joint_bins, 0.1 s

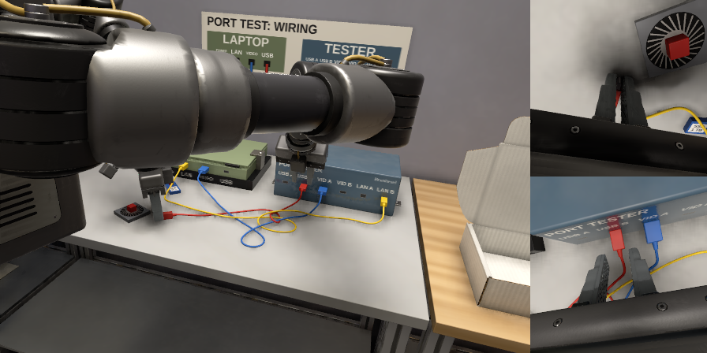R joints 84 25 -91 81 -61 -21 120, 685 -153 87, 46 16 -87, 34 -94 0, 26. L joints 99 4 -126 115 -51 -11 -20, 420 64 16, 8 -6 -100, 58 82 -1, 8. Torso joints 764. Base. Camera -66 -561 476, 75 52 -42, 59 -81 6

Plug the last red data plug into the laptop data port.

129 126 129 124 124 136 124 69 131 129 130 130 127 130 130 0 128 128 128 128
